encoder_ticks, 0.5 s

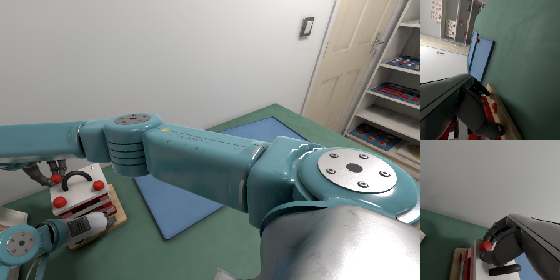R joints 89 6 -79 45 39 -93 93, 677 -177 145, 0 -1 -100, 55 -83 1, 20, tips 13 29 124, 24 64 125, 6 64 125. L joints 72 -6 -84 51 92 -38 -82, 540 -167 23, 46 -22 -86, 40 92 -2, 46, tips 10 -5 123, 13 -89 125, 6 -43 73. Torso joints 289. Base. Head -59 37. Camera 118 -74 559, 41 -68 -60, -86 -52 0
3055,2120,1153,2558,2489,992,3104,20,13,29,124,24,64,125,6,64,125,2862,1981,1087,2624,3090,1620,1120,46,10,-5,123,13,-89,125,6,-43,73,289,0,0,2048,1378,2471

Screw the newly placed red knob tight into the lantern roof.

3022,2355,1163,2838,2629,1298,2590,26,13,26,124,24,68,125,6,67,125,2854,1973,1087,2602,3096,1613,1104,45,16,-5,124,15,-87,126,6,-43,72,290,0,0,2048,1379,2471
